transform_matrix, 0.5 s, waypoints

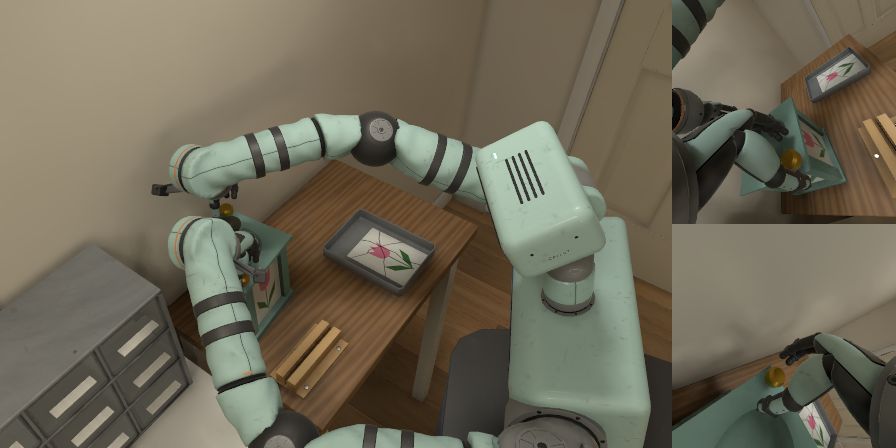R 667 -176 203, 0 0 -100, 7 -100 0, 60, tips 13 3 105, 20 76 106, 5 76 105. L 576 -33 205, 0 0 -100, -6 100 0, 60, tips 13 -3 104, 20 -75 105, 6 -75 106. Base. Camera 282 552 990, 16 -67 -72, -97 -23 0
right matrix: 0.997 0.075 0.000 0.667 0.075 -0.997 -0.004 -0.176 0.000 0.004 -1.000 0.203; gripper: 0.060; thumb: 0.013 0.003 0.105; index: 0.020 0.076 0.106; middle: 0.005 0.076 0.105
left matrix: -0.998 -0.055 -0.003 0.576 -0.055 0.998 -0.002 -0.033 0.003 -0.002 -1.000 0.205; gripper: 0.060; thumb: 0.013 -0.003 0.104; index: 0.020 -0.075 0.105; middle: 0.006 -0.075 0.106
base: 0.000 0.000 0.000

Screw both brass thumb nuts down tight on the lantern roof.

right matrix: 0.977 0.215 0.006 0.648 0.215 -0.977 0.000 -0.179 0.006 0.002 -1.000 0.273; gripper: 0.061; thumb: 0.012 0.003 0.105; middle: 0.005 0.076 0.106
left matrix: -0.976 -0.217 0.000 0.566 -0.217 0.976 -0.001 -0.031 0.000 -0.001 -1.000 0.275; thumb: 0.012 -0.003 0.104; middle: 0.006 -0.076 0.106
